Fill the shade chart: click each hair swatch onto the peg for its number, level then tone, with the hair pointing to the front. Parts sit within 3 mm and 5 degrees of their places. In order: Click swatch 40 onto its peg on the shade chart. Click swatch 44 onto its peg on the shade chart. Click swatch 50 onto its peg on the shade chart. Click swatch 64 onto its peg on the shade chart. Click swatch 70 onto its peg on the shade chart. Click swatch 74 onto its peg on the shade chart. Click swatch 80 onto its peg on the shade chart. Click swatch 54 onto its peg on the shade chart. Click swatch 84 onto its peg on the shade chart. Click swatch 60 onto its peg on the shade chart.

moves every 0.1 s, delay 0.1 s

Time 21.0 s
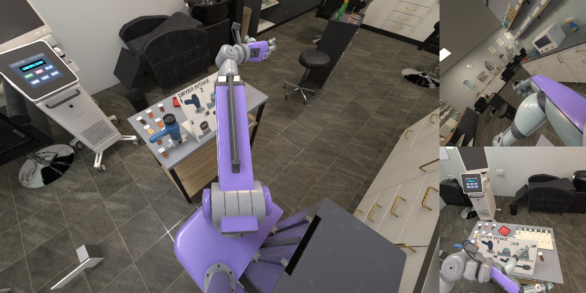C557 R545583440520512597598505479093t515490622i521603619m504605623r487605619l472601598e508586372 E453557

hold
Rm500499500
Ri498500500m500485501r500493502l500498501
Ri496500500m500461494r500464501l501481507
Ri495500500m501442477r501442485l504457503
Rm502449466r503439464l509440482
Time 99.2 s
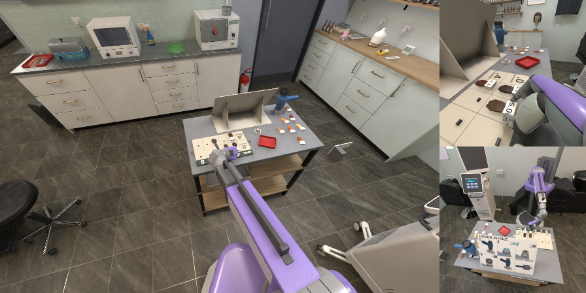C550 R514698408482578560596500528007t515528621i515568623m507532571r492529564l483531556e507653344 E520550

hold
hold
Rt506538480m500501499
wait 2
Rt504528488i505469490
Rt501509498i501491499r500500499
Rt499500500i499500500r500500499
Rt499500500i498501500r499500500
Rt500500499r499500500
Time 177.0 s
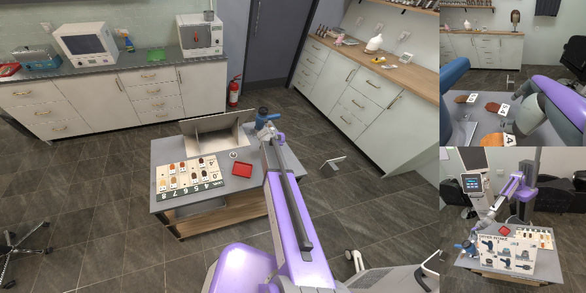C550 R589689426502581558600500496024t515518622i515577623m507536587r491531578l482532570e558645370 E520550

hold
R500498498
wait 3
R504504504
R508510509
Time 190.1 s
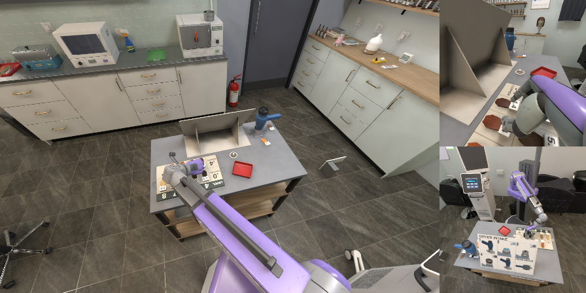C550 R471688379485580558596498528017t515522622i515572623m506536587r491532579l482532570e467646321 E520550

R556494519500498500500
R556497519500498500500
R556499519500498500500
R556500519500498500500
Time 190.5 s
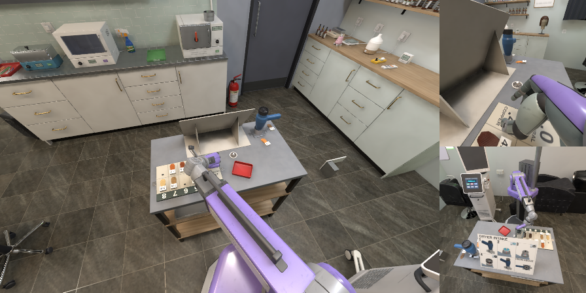C550 R492686386483581557595499531023t514518622i515577623m506536587r491532579l482532570e487642326 E520550

R556500518500498500500
R556500518501498500500
R557500519501498500500
R557501519500498500500
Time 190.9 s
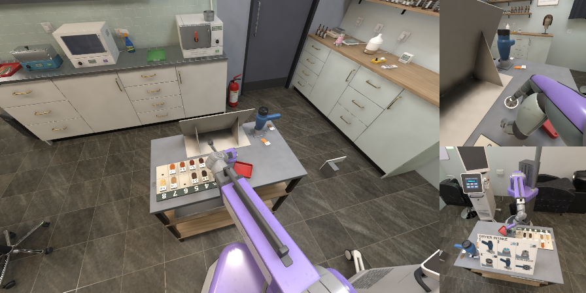C550 R513686394480580556594499534024t514518622i515577623m506536587r491532579l482532570e506642330 E520550

R556501519500498500500
R555500519500498500500
R556500519500498500500
R557500519500498500500
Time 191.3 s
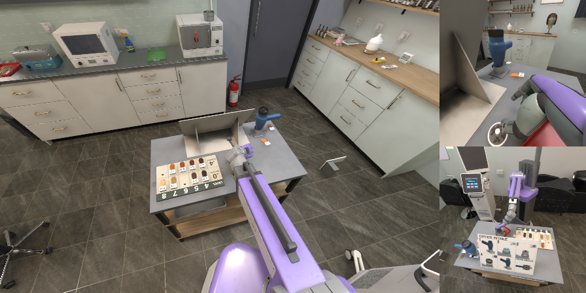C550 R535686401478581555593500538024t514518622i515577623m506536587r491532579l482532570e525642336 E520550

R556500519500498500500
R556500519500498500500
R555501519500498500500
R554502518501498500500
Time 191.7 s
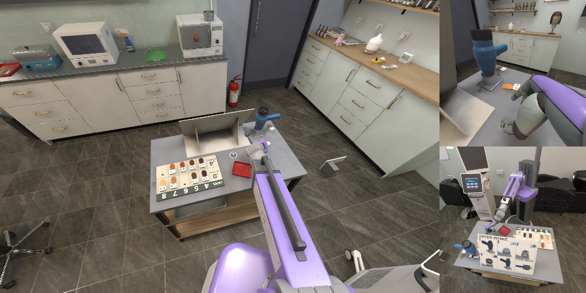C550 R557687409476581553591500541024t514518622i515577623m506536587r491532579l482532570e543642343 E520550

R548502516
R541502514500499500500
R531503510
R521504506
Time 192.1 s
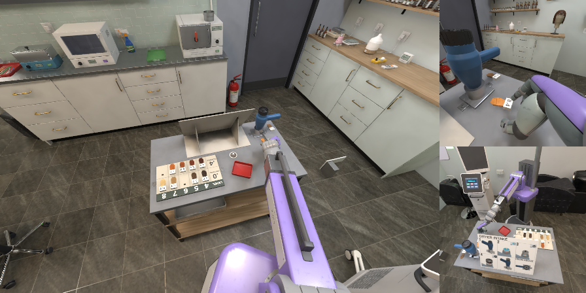C550 R575688415474581553590501543024t514518622i515577623m506536587r491532579l482532570e560643349 E520550

R512503503
R505501501
hold
hold
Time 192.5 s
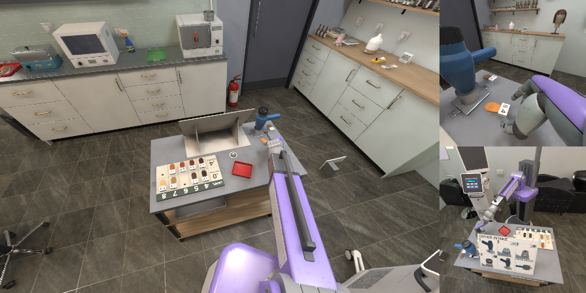C550 R579689417475581553590500543024t514518622i515577623m506536587r491532579l482532570e565645351 E520550

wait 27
R502504506500499500500
R504509513500498500500
R504514516500498500500
R504516515501498500500t500503500i500497500
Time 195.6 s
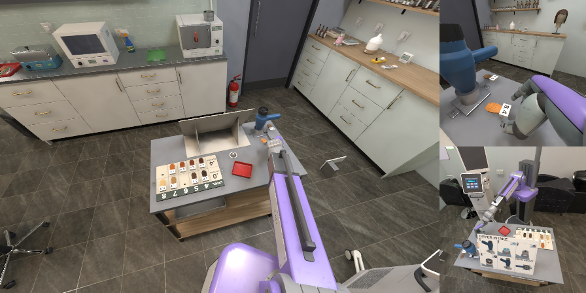C550 R579691419474581552590500544024t514518622i515577623m506536587r491532579l482532570e565646354 E520550

R503516510501498500500
R502516504
R501512500
R501508499
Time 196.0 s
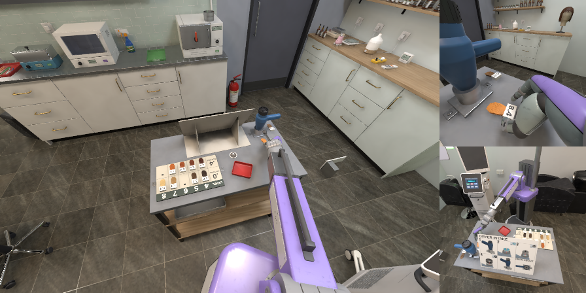C550 R580698424473581552589500546020t515521622i515574623m506536587r491532579l482532570e567652358 E520550

hold
hold
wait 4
R500499498
hold
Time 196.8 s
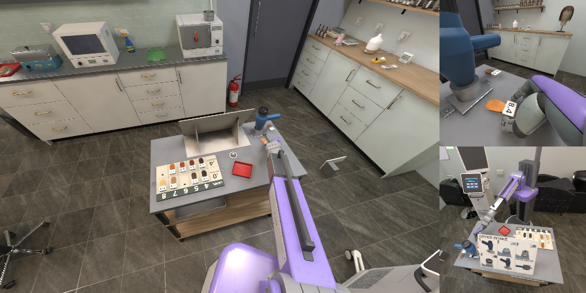C550 R580700424473581552589500546019t515521622i515574623m506536587r491532579l482532570e567654358 E520550

hold
hold
Rt500502500i500494500
Rt500504500
R501500499
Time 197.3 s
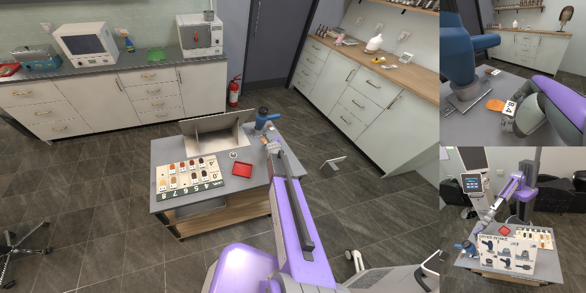C550 R580700424473581552589500546017t515522622i515571623m506536587r491532579l482532570e567654358 E520550

Rt500504500
Rt500501500i500497500
Rt502516495i503481496m500499498r500499497l501500499
Rt504531487i506465488m500498496r500499496l501499496
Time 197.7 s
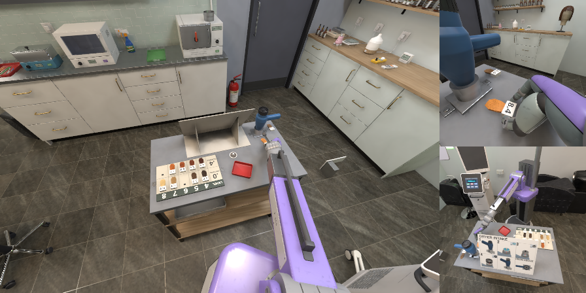C550 R580700424473581552589500546013t515524622i515568623m506536587r491532579l482532570e567655358 E520550

Rt505540480i508456481m500498496l502499496
Ri508458481m500498496r500499496l502499496
Rt505540480i508457480m500498496r500499496l502500496
Rt505538481m501498496r500499496l501499496
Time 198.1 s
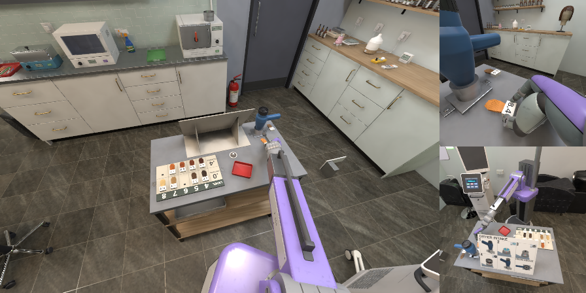C550 R580700424473581552589500546009t515527621i515567623m506534582r491530575l483531565e567655358 E520550

Rm501499496r500499496l501499496
Rt505539480m500499496r500499496l500499496
R500497499t505538480m500499496r500499496
R500488499m500499496r500499496
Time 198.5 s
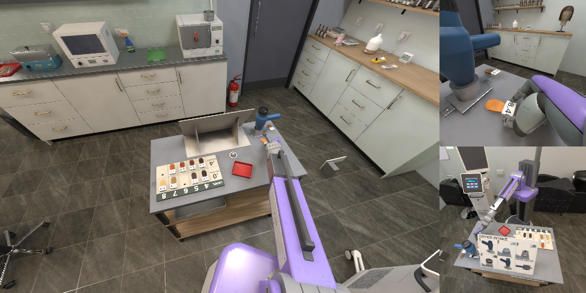C550 R580700424473581552589500546008t515527622i515567623m507532577r491529570l484530559e567655358 E520550

R498477498t506538481m500499496r500500496l500501499
R488468493500501500500m500500497r500500496
R475464487
R462472481500501500500i508457481m500501498r500500496l500501499
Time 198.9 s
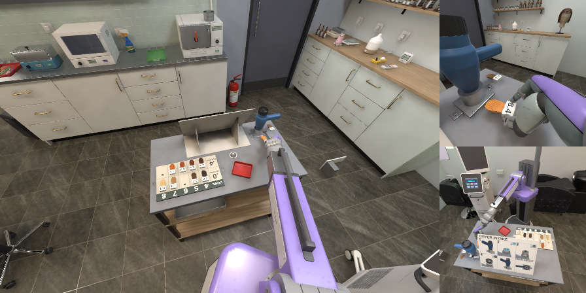C550 R577691422473581552589500545008t515527621i515567623m507531573r492529567l483531557e565648357 E520550

R454483477500502500500
R449492475t505537482i508458481m500501498
R449496475500502501500
R448499475
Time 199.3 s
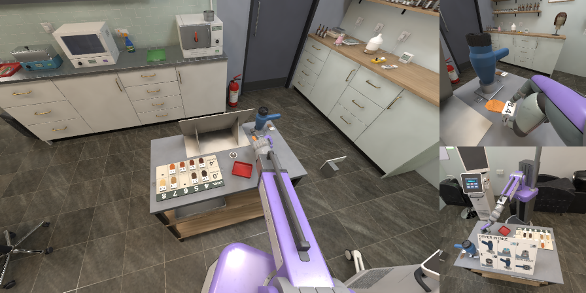C550 R559685413475581553590500543008t515527621i515567623m507532571r492529564l483531556e550641349 E520550

R448500475500502500500
R448500475
R448500475500501500500
R448500475500501501500
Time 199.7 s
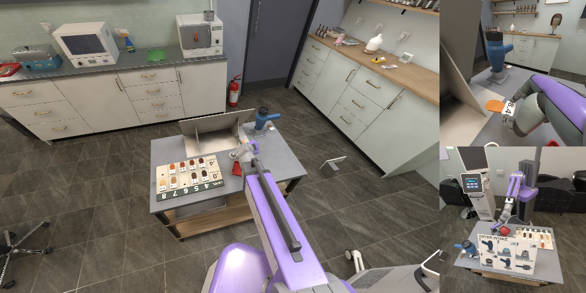C550 R538685404476581554591499541008t515526622i515566623m507533570r492529564l483531556e533641340 E520550

R449500475500502501500
R447500476500502501500
R447500477
R446500478500501501500
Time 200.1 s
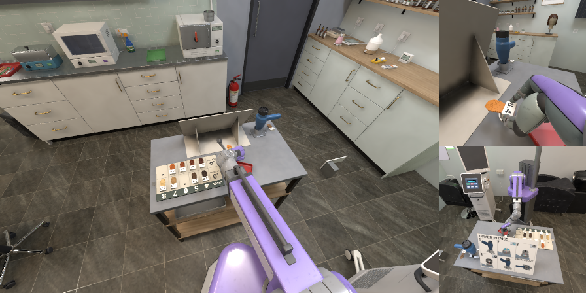C550 R518685395478580555592500538008t515526622i515566623m507533570r492529564l483531556e516641331 E520550

R447500479500502501500
R446500480
R446500481499502500500
R445500482t506538481i508458481m500500499
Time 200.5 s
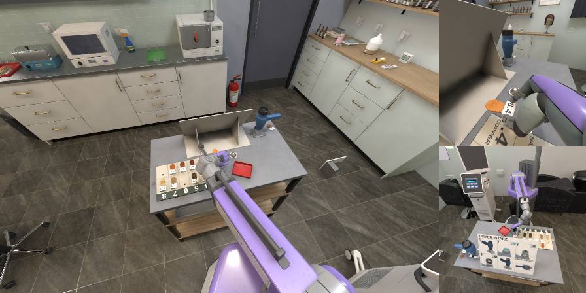C550 R496685386479580556593500536008t515526622i515566623m507533570r492529564l483531556e498641325 E520550

R445500483499502500500
R445500484
R444500484500501501500
R444500485500501501500
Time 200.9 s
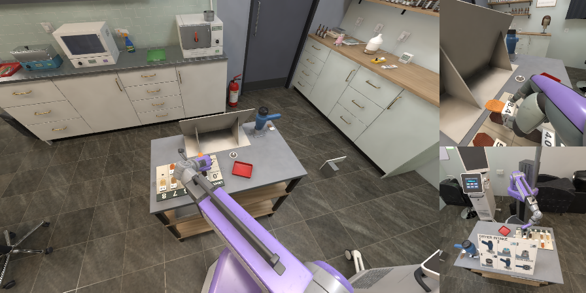C550 R475685380481580557594499533008t515526622i515566623m507533570r492529564l483531556e478641321 E520550

R444500485500502501500
R444500485
R444500485500501501500
R445500485500501500500
